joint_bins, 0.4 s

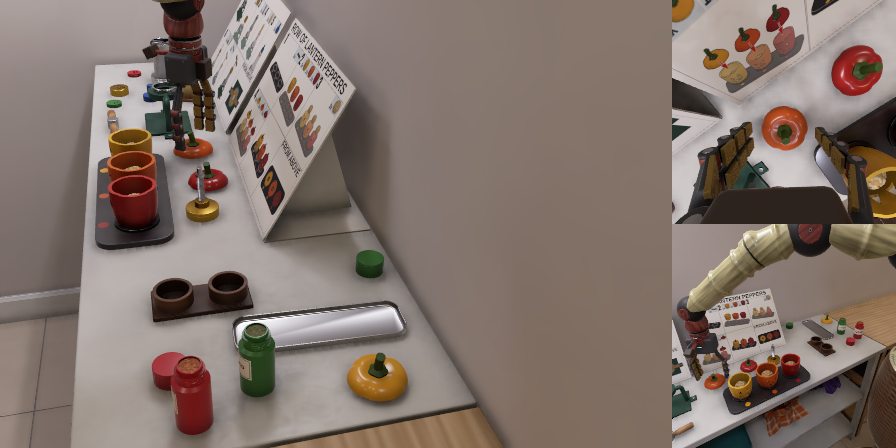R joints -52 56 15 54 0 55 82, 509 618 43, 0 0 -100, -50 -87 0, 97. Torso joints 297. Camera 478 -724 630, 22 83 -52, 97 -23 4

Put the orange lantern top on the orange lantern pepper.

128 133 129 126 128 125 128 173 128
